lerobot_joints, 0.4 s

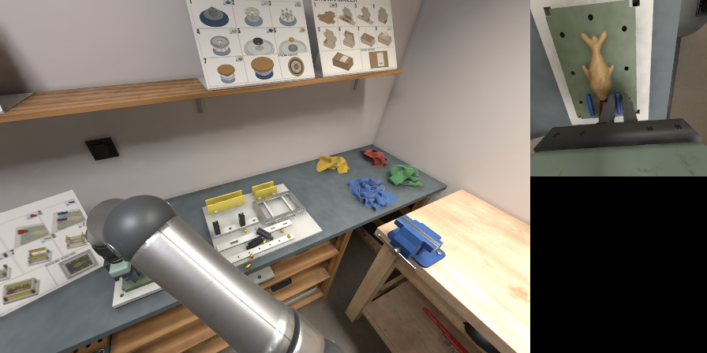R joints -40 49 -5 82 4 49 124, 526 365 914, 0 0 -100, -100 0 0, 13. Torso joints 578. Base. Camera 12 114 1604, 73 -33 -60, -41 -91 0
{"j1.pos": -40.0, "j2.pos": 49.3, "j3.pos": -4.7, "j4.pos": 82.3, "j5.pos": 4.5, "j6.pos": 48.6, "j7.pos": 124.1, "grip.pos": 12, "t1.pos": 577.8, "forward.pos": 0.0, "left.pos": 0.0, "turn_left.pos": 0.0}

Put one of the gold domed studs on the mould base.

{"j1.pos": -38.1, "j2.pos": 45.8, "j3.pos": -3.9, "j4.pos": 84.2, "j5.pos": 3.1, "j6.pos": 50.4, "j7.pos": 118.6, "grip.pos": 12, "t1.pos": 577.9, "forward.pos": 0.0, "left.pos": 0.1, "turn_left.pos": 0.0}
